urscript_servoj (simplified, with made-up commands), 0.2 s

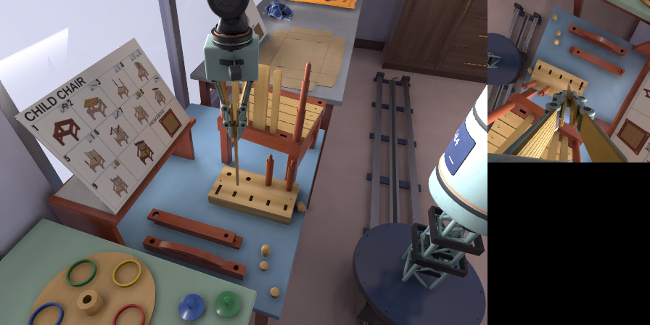R joints -13 45 113 1 24 85, 718 162 310, -2 0 -100, 96 29 -1, 7. Torso joints 226. Base. Camera 479 778 819, 24 -68 -70, -94 -33 0
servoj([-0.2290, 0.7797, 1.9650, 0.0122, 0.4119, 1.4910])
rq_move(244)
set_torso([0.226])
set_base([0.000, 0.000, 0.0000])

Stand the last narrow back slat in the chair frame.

servoj([-0.2279, 0.7211, 1.9979, 0.0045, 0.4409, 1.3398])
rq_move(255)
